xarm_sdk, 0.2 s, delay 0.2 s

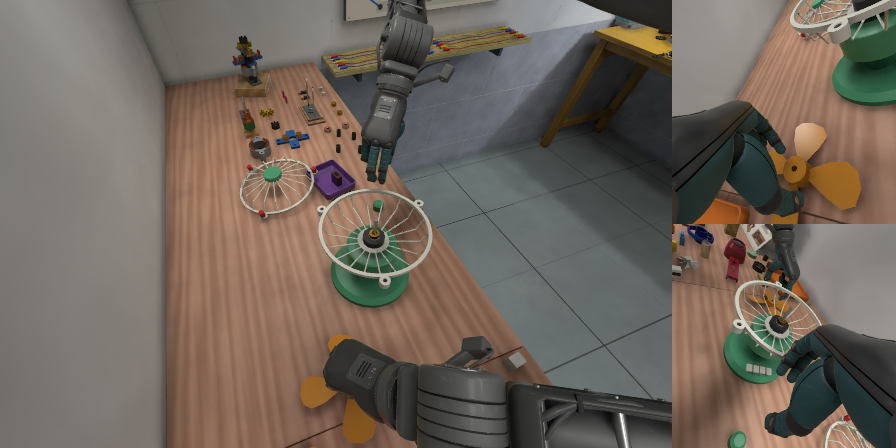R 316 -135 152, 0 1 -100, 71 70 0, 46, tips 14 16 125, 24 77 125, 7 77 125, -10 40 66. L 503 193 59, -1 0 -100, -57 82 0, 32, tips 14 -14 124, 15 -79 125, 6 -43 74, -10 -40 66. Base. Camera 568 296 560, -21 -61 -76, -94 34 -1
right.set_servo_cartesian([316.1, -134.8, 152.4, 179.9, -0.3, 134.6])
right.set_gripper_position(408)
right.move_thumb(14.4, 16.2, 124.5)
right.move_index(24.1, 77.2, 125.0)
right.move_middle(6.6, 77.3, 125.1)
right.move_ring(-9.9, 40.3, 66.0)
left.set_servo_cartesian([503.0, 193.1, 58.9, 179.7, -0.2, -145.5])
left.set_gripper_position(282)
left.move_thumb(14.5, -14.5, 123.8)
left.move_index(15.3, -79.3, 125.1)
left.move_middle(6.2, -43.4, 73.9)
left.move_ring(-9.8, -40.0, 65.9)
base.move(0.0, 0.0, 0.0)

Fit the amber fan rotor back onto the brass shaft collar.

right.set_servo_cartesian([296.5, -168.8, 63.5, 179.8, -0.4, 148.2])
right.set_gripper_position(410)
right.move_thumb(14.5, 16.2, 124.6)
right.move_index(24.1, 77.0, 125.0)
right.move_middle(6.6, 77.4, 125.0)
right.move_ring(-9.9, 40.3, 66.1)
left.set_servo_cartesian([503.9, 194.5, 59.6, 179.6, 0.1, -145.6])
left.set_gripper_position(283)
left.move_thumb(14.6, -14.6, 123.8)
left.move_index(15.3, -79.1, 125.1)
left.move_middle(5.8, -43.6, 73.7)
left.move_ring(-9.8, -40.0, 66.0)
